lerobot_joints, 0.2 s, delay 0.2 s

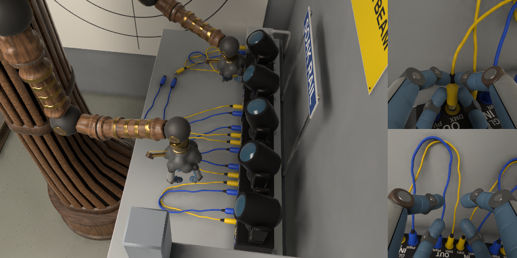R joints 52 0 -43 111 2 -106 -64, 545 -307 159, 8 1 -100, 57 82 6, 43, tips 0 -31 179, 32 0 179, 1 31 179, -31 0 179. L joints 43 33 -80 76 12 -88 -12, 693 286 70, 13 34 -93, -72 68 14, 20, tips 0 17 177, 17 0 177, 1 -22 177, -23 1 178. Torso joints 655. Base. Camera 632 -955 1391, -5 57 -82, 99 12 2
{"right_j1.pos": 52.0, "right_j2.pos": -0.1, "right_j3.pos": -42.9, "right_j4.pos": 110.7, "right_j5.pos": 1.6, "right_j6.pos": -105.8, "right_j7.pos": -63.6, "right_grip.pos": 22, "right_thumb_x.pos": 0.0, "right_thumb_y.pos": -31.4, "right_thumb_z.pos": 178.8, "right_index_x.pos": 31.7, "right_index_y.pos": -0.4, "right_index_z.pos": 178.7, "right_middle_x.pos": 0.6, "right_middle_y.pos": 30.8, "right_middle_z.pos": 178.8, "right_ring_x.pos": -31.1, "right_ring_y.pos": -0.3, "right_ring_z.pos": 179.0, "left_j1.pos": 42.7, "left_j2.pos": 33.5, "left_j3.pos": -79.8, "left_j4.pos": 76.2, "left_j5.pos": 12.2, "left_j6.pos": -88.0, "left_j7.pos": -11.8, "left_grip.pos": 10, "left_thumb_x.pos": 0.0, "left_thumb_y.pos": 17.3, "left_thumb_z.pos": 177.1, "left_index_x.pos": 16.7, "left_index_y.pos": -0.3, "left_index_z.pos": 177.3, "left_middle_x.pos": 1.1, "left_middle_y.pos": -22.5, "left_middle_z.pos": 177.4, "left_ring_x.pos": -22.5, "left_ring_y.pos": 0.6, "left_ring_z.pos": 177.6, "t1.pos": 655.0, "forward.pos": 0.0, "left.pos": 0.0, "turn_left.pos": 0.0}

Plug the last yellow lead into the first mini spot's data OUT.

{"right_j1.pos": 52.0, "right_j2.pos": 0.1, "right_j3.pos": -42.9, "right_j4.pos": 110.5, "right_j5.pos": 1.7, "right_j6.pos": -105.8, "right_j7.pos": -63.4, "right_grip.pos": 22, "right_thumb_x.pos": 0.0, "right_thumb_y.pos": -30.9, "right_thumb_z.pos": 178.1, "right_index_x.pos": 31.6, "right_index_y.pos": 0.3, "right_index_z.pos": 178.3, "right_middle_x.pos": 0.5, "right_middle_y.pos": 31.2, "right_middle_z.pos": 178.9, "right_ring_x.pos": -30.9, "right_ring_y.pos": -0.1, "right_ring_z.pos": 178.9, "left_j1.pos": 41.2, "left_j2.pos": 34.2, "left_j3.pos": -78.9, "left_j4.pos": 74.5, "left_j5.pos": 12.9, "left_j6.pos": -87.2, "left_j7.pos": -11.8, "left_grip.pos": 2, "left_thumb_x.pos": 2.0, "left_thumb_y.pos": 9.4, "left_thumb_z.pos": 172.9, "left_index_x.pos": 4.8, "left_index_y.pos": 5.8, "left_index_z.pos": 170.3, "left_middle_x.pos": -4.7, "left_middle_y.pos": -13.2, "left_middle_z.pos": 173.0, "left_ring_x.pos": -11.5, "left_ring_y.pos": -4.1, "left_ring_z.pos": 171.8, "t1.pos": 655.0, "forward.pos": -0.3, "left.pos": 0.0, "turn_left.pos": 0.0}
